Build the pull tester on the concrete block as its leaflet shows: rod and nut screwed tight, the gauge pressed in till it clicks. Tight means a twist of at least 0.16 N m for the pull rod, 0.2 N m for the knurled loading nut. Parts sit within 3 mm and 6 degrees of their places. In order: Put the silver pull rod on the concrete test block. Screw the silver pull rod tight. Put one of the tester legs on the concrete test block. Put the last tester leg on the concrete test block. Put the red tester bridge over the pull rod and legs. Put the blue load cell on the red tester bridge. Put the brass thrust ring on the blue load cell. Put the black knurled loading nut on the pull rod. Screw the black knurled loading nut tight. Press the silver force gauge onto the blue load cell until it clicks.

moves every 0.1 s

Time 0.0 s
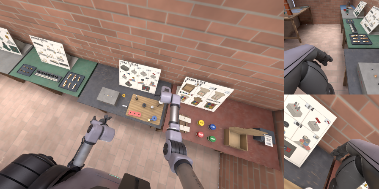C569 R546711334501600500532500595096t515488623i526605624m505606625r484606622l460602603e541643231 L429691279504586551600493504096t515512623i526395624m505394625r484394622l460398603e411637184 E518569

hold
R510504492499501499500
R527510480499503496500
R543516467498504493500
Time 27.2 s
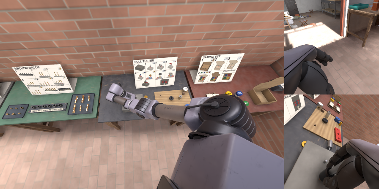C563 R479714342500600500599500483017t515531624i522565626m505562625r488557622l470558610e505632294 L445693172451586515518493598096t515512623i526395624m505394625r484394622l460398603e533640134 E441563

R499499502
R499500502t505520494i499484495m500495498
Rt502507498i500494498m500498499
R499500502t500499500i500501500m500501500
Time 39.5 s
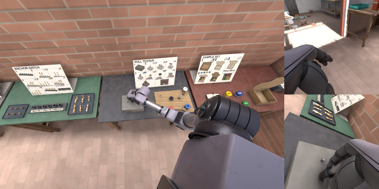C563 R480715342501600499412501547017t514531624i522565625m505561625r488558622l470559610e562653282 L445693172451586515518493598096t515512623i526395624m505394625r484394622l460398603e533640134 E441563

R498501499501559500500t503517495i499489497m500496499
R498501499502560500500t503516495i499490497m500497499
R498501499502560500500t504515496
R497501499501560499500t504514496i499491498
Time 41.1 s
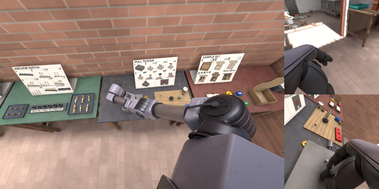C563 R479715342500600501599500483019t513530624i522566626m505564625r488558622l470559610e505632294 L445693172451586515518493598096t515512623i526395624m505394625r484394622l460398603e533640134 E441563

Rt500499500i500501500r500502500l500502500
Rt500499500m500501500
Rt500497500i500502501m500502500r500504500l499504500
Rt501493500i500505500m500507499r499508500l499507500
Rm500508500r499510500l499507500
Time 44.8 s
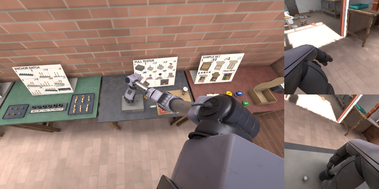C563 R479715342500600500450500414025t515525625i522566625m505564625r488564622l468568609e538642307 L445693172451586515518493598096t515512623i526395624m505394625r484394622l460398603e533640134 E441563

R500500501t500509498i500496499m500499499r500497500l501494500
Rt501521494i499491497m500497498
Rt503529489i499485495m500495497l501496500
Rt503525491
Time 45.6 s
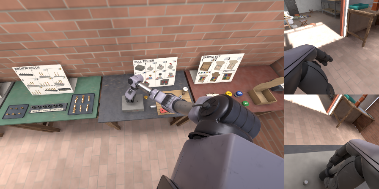C563 R479715343501600501429501430018t514531623i522565625m505562625r488560622l469561610e544644306 L445693172451586515518493598096t515512623i526395624m505394625r484394622l460398603e533640134 E441563

R500501500500555500500t504520493i499486496m500495498
R500501499500560501500t504522492i499485495
R500501499500560501500
R500501499501561501500
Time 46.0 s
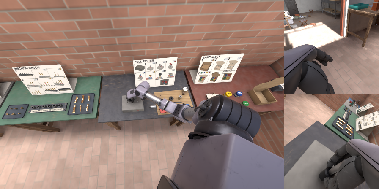C563 R480715342501600499400501507017t515531623i522565625m505562624r488560622l469561610e561651293 L445693172451586515518493598096t515512623i526395624m505394625r484394622l460398603e533640134 E441563

R499501499501561501500
R499501499501560501500
R498501499501560500500
R498501499502559500500
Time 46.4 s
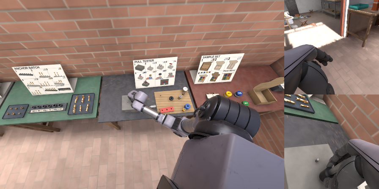C563 R480715342500600499431501573017t514531623i522565625m505562624r488560622l469561610e557655274 L445693172451586515518493598096t515512623i526395624m505394625r484394622l460398603e533640134 E441563

R497501499502560500500
R497501500501560499500t505521493i499487496m500497499
R497500500501561499500
R497500500501561499500
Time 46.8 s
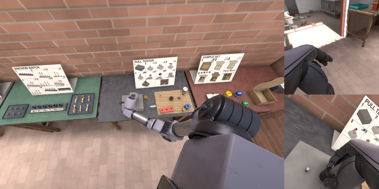C563 R480715342500600499520501598017t514531623i522565625m505562624r488560622l469561610e541654268 L445693172451586515518493598096t515512623i526395624m505394625r484394622l460398603e533640134 E441563

R497500501501560499500
R497500502501559499500
R497500502501560499500
R498500502500561499500t506520493
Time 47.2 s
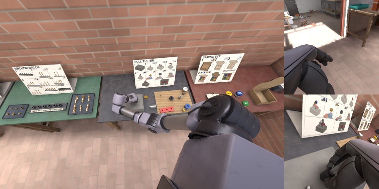C563 R479715342499600500587500550017t513531623i522565625m505563625r488560622l469561610e521647278 L445693172451586515518493598096t515512623i526395624m505394625r484394622l460398603e533640134 E441563

R498500502500559499500
R499500502500551499500
R499500502500539499500t505515495i499490497
R500499502499523500500t502505499i500496499m500498500
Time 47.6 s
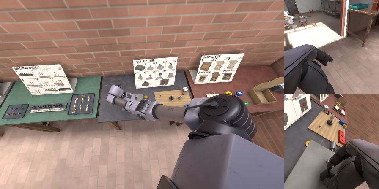C563 R479715342500600501600500491018t513531623i522565625m505563625r488560622l469561610e506634293 L445693172451586515518493598096t515512623i526395624m505394625r484394622l460398603e533640134 E441563

R500499501499510500500t500499500i500501500m500501500
Rr500501500l500501500
Rt500499500r500502500l500502500
Rt500499500i500501500m500501500
Rt500497500i500503500m500503500r500504500l499504500
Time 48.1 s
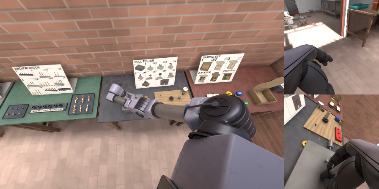C563 R479715342500600500598500483022t513529624i522567625m505565625r488561622l469562610e505632295 L445693172451586515518493598096t515512623i526395624m505394625r484394622l460398603e533640134 E441563

Rt501493500i501507500m500507500r499508500l498507500
Ri500505500m500507500r499510500l498508500
Rt502496501i500502500m500504500l498507500
hold
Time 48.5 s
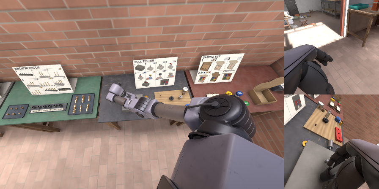C563 R479715342500600500599500483035t514522624i523573625m505572625r487571622l467571610e504632295 L445693172451586515518493598096t515512623i526395624m505394625r484394622l460398603e533640134 E441563

hold
R499500500500486500500t500496500i500503500m500503500r500504500l499504500
R499501500500470500500t500494500i501505500m500505500r499506500l499506500
R501502498500454500500
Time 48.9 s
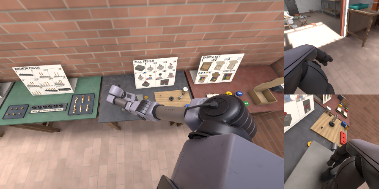C563 R474716341500600500600500502040t515519624i523574625m505575625r487575622l466576610e503636289 L439693170451586516519493598096t515512623i526395624m505394625r484394622l460398603e527640132 E441563

R500501499500445500500
R501500499501440499500
R501500499501439499500
R501500499501440500500
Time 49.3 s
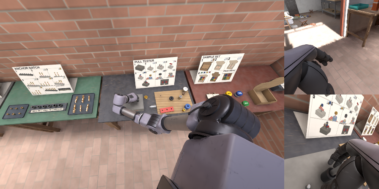C563 R479715342500600499568500573045t515516624i523577625m505577625r486578622l465578610e524649275 L445693172451586515518493598096t515512623i526395624m505394625r484394622l460398603e533640134 E441563

R501500500500439500500
R502500500501440500500
R501500500501439501500
R501500500500440501500
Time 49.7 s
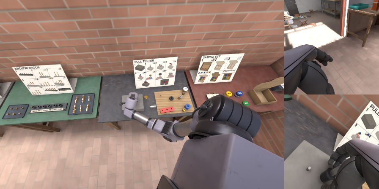C563 R479715342501600500489501599045t515516624i523577625m505577625r486578622l465578610e545654267 L445693172451586515518493598096t515512623i526395624m505394625r484394622l460398603e533640134 E441563

R501499501500440501500
R501499502500441501500
R501499502500442501500
R500499501499442501500
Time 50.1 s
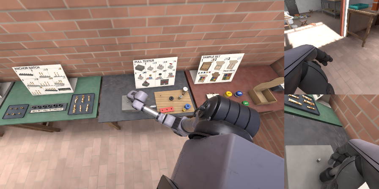C563 R479715342502600501419501558045t515516624i523577625m505577625r486578622l465578610e559655276 L445693172451586515518493598096t515512623i526395624m505394625r484394622l460398603e533640134 E441563

R500499501499441501500
R500499501499439501500
R500499501499439501500t500503500i500499500m500499500r500498500
R499499501498440500500t500505500i500495500m500495500r500495500l501497500
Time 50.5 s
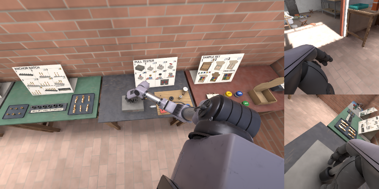C563 R479715342501600502402502479045t515517624i523577625m505577625r486578622l465578610e559650296 L445693172451586515518493598096t515512623i526395624m505394625r484394622l460398603e533640134 E441563

R499499501498440500500r500495500
R499499501498448500500i500499500m500499500l501495500
R500499500498458500500t501511498i500496499m500498499r500495500l501494500
R500499499498474500500t500502500i500497500m500498500r500497500l500499500
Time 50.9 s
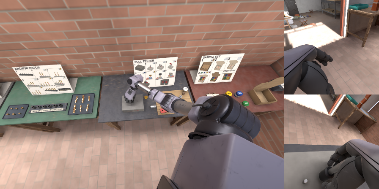C563 R479715343500600501437501423037t515521624i523573625m505573625r487573622l466574610e541643306 L445693172451586515518493598096t515512623i526395624m505394625r484394622l460398603e533640134 E441563

Rt500503500i499494500m500494500r500494500l500498500
Rt500501501i499493501m500491501r501494500l501496500
Ri500496500m500496500r501494500l501494500
Rt500504500i500495500m500495500r500495500
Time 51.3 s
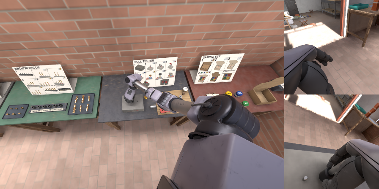C563 R479715342500600500449500414024t515527624i522566626m505565625r488565622l467569610e537642308 L445693172451586515518493598096t515512623i526395624m505394625r484394622l460398603e533640134 E441563

Rt500504500i500500499m500497500l501495500
Rt500504499i500497499m500499500r500497500l501494500
Rt501511497i499493498m500499499r500497500
Rt501512496i499491498m500498499l501497500
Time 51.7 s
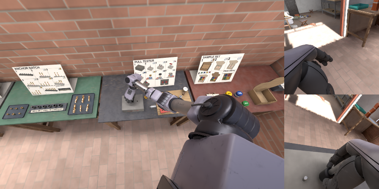C563 R479715342500600500449500414020t515529624i522566625m505564625r488561622l469562610e537642308 L445693172451586515518493598096t515512623i526395624m505394625r484394622l460398603e533640134 E441563

R500500500500501500500t501512497i499491498m500497499l500498500
R500500500500513500500t501514496i499489497m500497499r500499500
R500501500500528500500t502517495i499488497m500496499
R501501500501543500500t502520493i499487496
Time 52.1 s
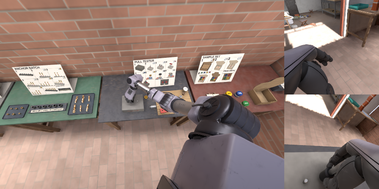C563 R479715342501600500440500420018t514530624i522565625m505562625r488559622l469560610e543644306 L445693172451586515518493598096t515512623i526395624m505394625r484394622l460398603e533640134 E441563

R501501500501553500500t503521493i499486496
R500501500500558501500t504522492i499485495m500496498
R500501500500561501500m500495498
R500501499501561501500t504520493i499486496m500496498
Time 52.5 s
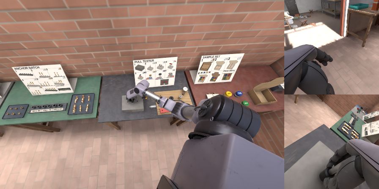C563 R479715342501600499400501493017t514531624i522565625m505562624r488559622l469560610e561650294 L445693172451586515518493598096t515512623i526395624m505394625r484394622l460398603e533640134 E441563

R499501499502561501500t504519494
R499501499502559501500t504518494i499487496m500497499
R499501499501558500500t504517494i499488496
R498501499501558500500t503516495i499489497
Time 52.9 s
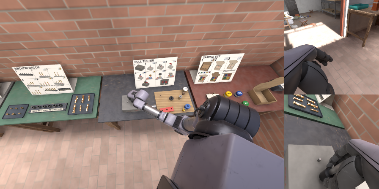C563 R480715342500600499428501569018t514530624i522565625m505562624r488559622l469560610e558655274 L445693172451586515518493598096t515512623i526395624m505394625r484394622l460398603e533640134 E441563

R498501499501560500500m500498499
R497501499502561499500t504517495
R497501500501560499500
R497500500501562499500
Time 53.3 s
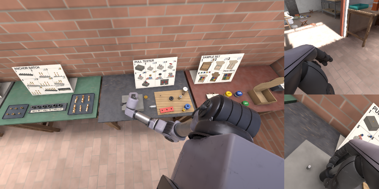C563 R479715342500600499504501600018t514530624i522564625m505562624r488559622l469560610e542654267 L445693172451586515518493598096t515512623i526395624m505394625r484394622l460398603e533640134 E441563

R497500500501561499500
R497500501501561499500t505518494
R497500501501561499500
R498500501500561499500
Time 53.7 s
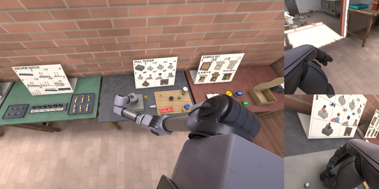C563 R479715342499600500571500570018t513530624i522564625m505562624r488559622l469560610e521647277 L445693172451586515518493598096t515512623i526395624m505394625r484394622l460398603e533640134 E441563

R498500502500559500500t507519494i499488496m500496499
R498500502500553499500t507519494i499487496
R499499502500544499500t506516495i499489497
R499499502499528499500t502507499i500495499m500498500
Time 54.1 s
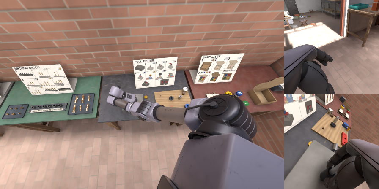C563 R479716342500600501600500493018t514531624i522565626m505563625r488559622l469560610e506634292 L445693172451586515518493598096t515512623i526395624m505394625r484394622l460398603e533640134 E441563

Rt499500500i500499500m500500499
R500500501500503500500t500499500i500501500m500501500r500501500l500501500
R500500501r500502500
Rt500499500i500501500m500501500l500502500
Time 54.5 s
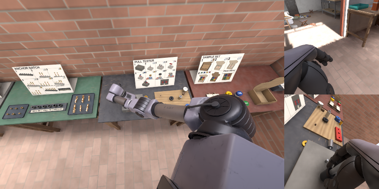C563 R479715342500600501598500482021t513529624i522567626m505565625r488560622l469561610e504631295 L445693172451586515518493598096t515512623i526395624m505394625r484394622l460398603e533640134 E441563

Rt500498500i500502500m500502500r500503500l499503500
Rt501493500i501506500m500506500r499507500l499507500
Rm500508500r499510500l498508500
Ri500503499m500506500r499509500l498508500
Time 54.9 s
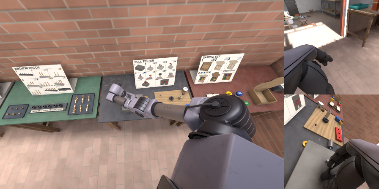C563 R479715342500600501598500482032t514524624i523572626m505570625r487567622l468567610e504631295 L445693172451586515518493598096t515512623i526395624m505394625r484394622l460398603e533640134 E441563

Rt501498500m500502500l499506500
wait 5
R499500499
hold
hold
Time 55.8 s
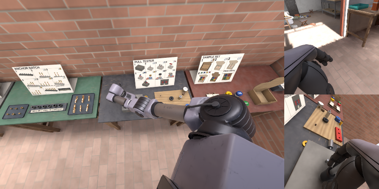C563 R479715342500600500598500482035t515522624i523572625m505572625r487572622l466573610e504631295 L445693172451586515518493598096t515512623i526395624m505394625r484394622l460398603e533640134 E441563

R500500499500485500500t500498500i500502500m500501500r500502500l500501500
R500500499500469500500t500494500i500505500m500505500r500505500l499505500
R500502498500454499500
R499501500500446499500
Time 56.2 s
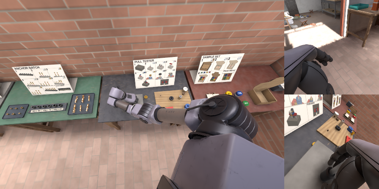C563 R479715342499600500599501510041t515519624i523575625m505575625r487575622l466576610e511639287 L445693172451586515518493598096t515512623i526395624m505394625r484394622l460398603e533640134 E441563

R500501499500440499500
R501500498501439500500
R501500499501440500500
R501500500501440500500
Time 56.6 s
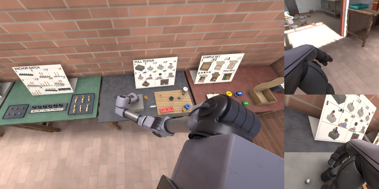C563 R479716342500600499550501586045t515516624i523577625m505577625r487577622l465578610e530651271 L445693172451586515518493598096t515512623i526395624m505394625r484394622l460398603e533640134 E441563

R501500500501440500500
R501500500500440500500
R502500501500440501500
R501499502500440501500
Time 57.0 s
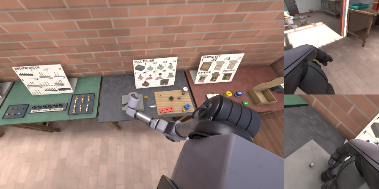C563 R479716342501600499469501595046t515516624i523577625m505577625r487577622l465578610e548655268 L445693172451586515518493598096t515512623i526395624m505394625r484394622l460398603e533640134 E441563

R501499502500440501500
R500499501500441501500
R500499501500441501500
R500499501499440501500
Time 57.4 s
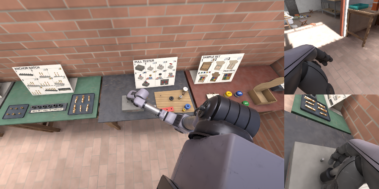C563 R479716342502600500413501550046t515516624i523577625m505577625r487577622l465578610e561654280 L445693172451586515518493598096t515512623i526395624m505394625r484394622l460398603e533640134 E441563

R499499502499440501500
R499499502498440501500t500501500m500499500r500498500
R500499501498440501500t500505500i500496500m500496500r500495500l501497500
R500499501498441500500
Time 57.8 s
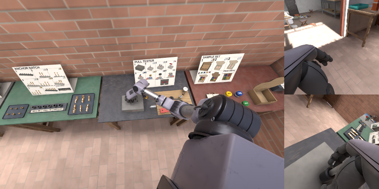C563 R479716342501600501409501458043t515518624i523576625m505576625r487575622l466577610e555648300 L445693172451586515518493598096t515512623i526395624m505394625r484394622l460398603e533640134 E441563

R500499501498448500500i500496500m500496500
R499499500498458500500t501506500i500498500m500499500r500497500l501496500
R500499500499475500500t500499500i500500501l500501500
R501499500499490500500t500502500i500497500m500497500r500495500l500498500
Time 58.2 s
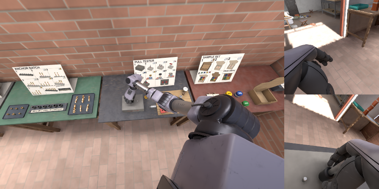C563 R479715342500600501448501415034t515523624i523573625m505573625r487571622l466573610e538642307 L444693172451586515518493598096t515512623i526395624m505394625r484394622l460398603e533640134 E441563

Rt500503500i500496500m500496500r501494500l501496500
Rt500503501i499494500r501494500l501497500
Rt500503500m500496500r501494500l501496500
Rt500504500i500495500m500496500r501494500l501495500
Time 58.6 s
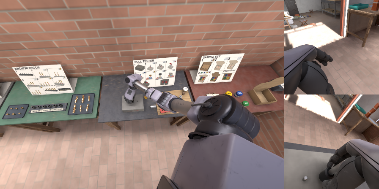C563 R479715342500600500450500414028t515525625i522567626m505569625r488564622l467571610e537642308 L445693172451586515518493598096t515512623i526395624m505394625r484394622l460398603e533640134 E441563

Rt500505500i499494500m500496500r501494499
Ri500499500m500496500r501494499l501494499
Rt500501500m500496500r501494500l501493499
Rt500499500m500496500
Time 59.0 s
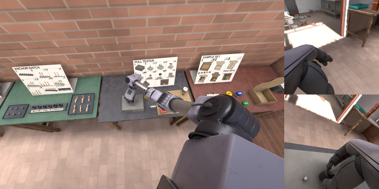C563 R479715342500600500449500414021t515528625i522566626m505563625r488556622l469563609e537642308 L445693172451586515518493598096t515512623i526395624m505394625r484394622l460398603e533640134 E441563

Rm500496500r500495500l501496500
Rt501508499i500495499m500499500r500504500
Rt502522493i499488496m500496498
R500501500500501500500t503528490i499485495m500494497
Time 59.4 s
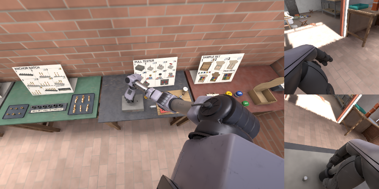C563 R479715342500600500449500414018t515530624i522565626m505562625r488557622l469559609e537642308 L445693172451586515518493598096t515512623i526395624m505394625r484394622l460398603e533640134 E441563

R500501500500513500500t503529488i499483494m500492496
R500501500500528500500
R500501500500544500500t505531486i498480493m500491496
R500501499500555500500t506535484i498478492m500490496
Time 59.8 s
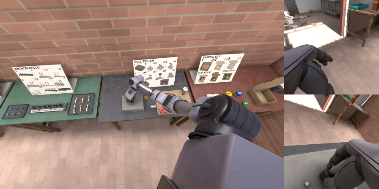C563 R479716343501600500422501437016t513532624i522565625m505562625r488559622l469559609e548646304 L445693172451586515518493598096t515512623i526395624m505394625r484394622l460398603e533640134 E441563

R500501499501560501500t507538480i498476490m500489495
R499501499501563501500
R499501499501562501500
R498501499501560501500t509538481
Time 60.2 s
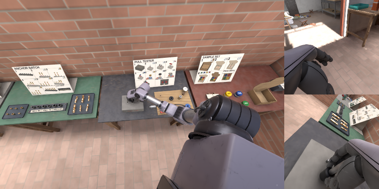C563 R480716342501600500402501518016t512532623i522564625m505562625r488559622l469559609e562652287 L445693172451586515518493598096t515512623i526395624m505394625r484394622l460398603e533640134 E441563

R498501499501559501500
R498500499501559500500
R498501499501560500500
R497501499501561500500
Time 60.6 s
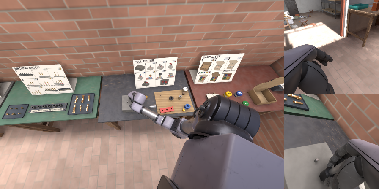C563 R480716342501600499447501585016t512532624i522564625m505562624r488559622l469559609e554655270 L445693172451586515518493598096t515512623i526395624m505394625r484394622l460398603e533640134 E441563

R497501499502563500500
R497501500501563500500
R497500500501555500500t511538480i498477491
R497500501501545499500
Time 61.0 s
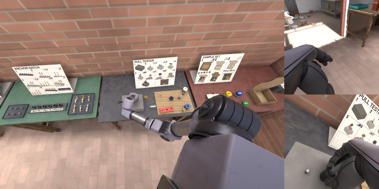C563 R479716342499600499529501596016t512532624i522564625m505562625r488559622l469559609e536653269 L445693172451586515518493598096t515512623i526395624m505394625r484394622l460398603e533640134 E441563

R497500501501529499500
R497500501501513499500
hold
hold
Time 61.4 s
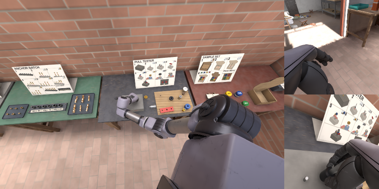C563 R479716341501600500553499585016t512532623i522565625m505562625r488559622l469559609e529651271 L445693172451586515518493598096t515512623i526395624m505394625r484394622l460398603e533640134 E441563

R498500502500512501500
R498500502500525501500
R497500502501532500500
R497500502501532500500
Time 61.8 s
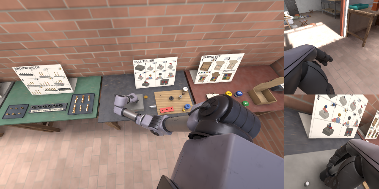C563 R479716341500600500574500567016t513532623i522565625m505562625r488559622l469559609e523648276 L445693172451586515518493598096t515512623i526395624m505394625r484394622l460398603e533640134 E441563

R498500502500532500500t511538480m500488495
R498500502500531500500
R498500502500520499500
R499499501t513537480
